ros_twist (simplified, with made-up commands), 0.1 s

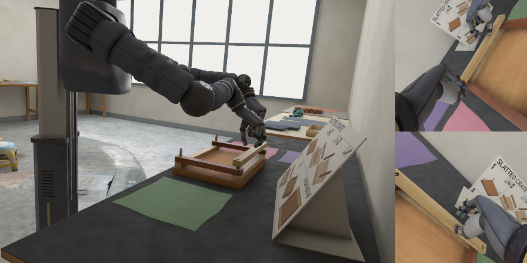R 585 -8 931, 1 1 -100, 93 -36 1, 24, tips 15 27 124, 24 66 125, 7 65 125, -10 40 66, -21 39 60. L 642 213 954, 0 0 -100, -50 87 0, 0, tips 15 -39 123, 24 -49 125, 6 -49 125, -10 -41 60, -21 -40 54. Base. Camera 304 -1036 1160, 8 98 -19, 100 -6 8

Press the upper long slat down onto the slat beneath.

right_twist: {linear: {x: -0.068, y: -0.122, z: -0.008}, angular: {x: 0.01, y: -0.02, z: 0.58}}
right_gripper: {position: 0.016}
right_thumb: {thumb_x: 0.000, thumb_y: 0.010, thumb_z: 0.000}
right_index: {index_x: 0.000, index_y: -0.015, index_z: 0.000}
right_middle: {middle_x: 0.000, middle_y: -0.015, middle_z: 0.001}
right_ring: {ring_x: 0.000, ring_y: 0.000, ring_z: 0.000}
right_little: {little_x: 0.000, little_y: 0.000, little_z: 0.000}
left_twist: {linear: {x: 0.052, y: -0.123, z: -0.033}, angular: {x: 0.00, y: 0.00, z: 0.00}}
left_gripper: {position: 0.000}
left_thumb: {thumb_x: 0.000, thumb_y: 0.000, thumb_z: 0.000}
left_index: {index_x: 0.000, index_y: 0.000, index_z: 0.000}
left_middle: {middle_x: 0.000, middle_y: 0.000, middle_z: 0.000}
left_ring: {ring_x: 0.000, ring_y: 0.000, ring_z: 0.000}
left_little: {little_x: 0.000, little_y: 0.000, little_z: 0.000}
cmd_vel: {linear: {x: 0.000, y: 0.000}, angular: {z: 0.00}}
